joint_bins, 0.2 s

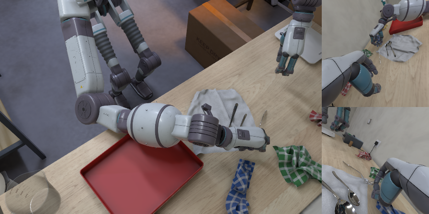R joints 96 22 -39 78 68 -58 -18, 960 -7 891, 24 30 -92, 59 71 39, 0, tips 24 47 133, 28 65 135, 9 56 78. L joints 125 61 -75 100 94 -66 -6, 787 273 969, 1 0 -100, -71 70 -1, 34, tips 21 -31 153, 29 -85 155, 6 -85 155. Torso joints 277. Base. Camera 1067 -472 1790, -41 29 -87, 58 81 0

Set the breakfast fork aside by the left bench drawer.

126 129 128 129 127 129 127 0 128 127 128 128 129 129 128 127 129 128 129 128 130 128 128 128 72 128 128 128 128 128 128 128 128 128 128 128 128 128
